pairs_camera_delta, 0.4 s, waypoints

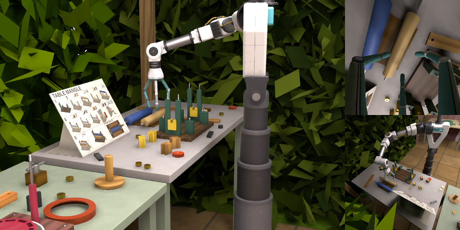R -79 -45 2493, 5 97 22, 88 7 -48, 84, tips 0 -48 200, 42 24 200, -42 24 200. Base. Camera 634, -1 -97 -24

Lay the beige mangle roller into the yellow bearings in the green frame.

position x=-5 y=+14 z=+22 rotation rx=+0.8 ry=-5.3 rz=+0.8 grip=+1 thumb thumb_x=+0 thumb_y=+0 thumb_z=+0 index index_x=+0 index_y=+0 index_z=+0 middle middle_x=+0 middle_y=+0 middle_z=+0
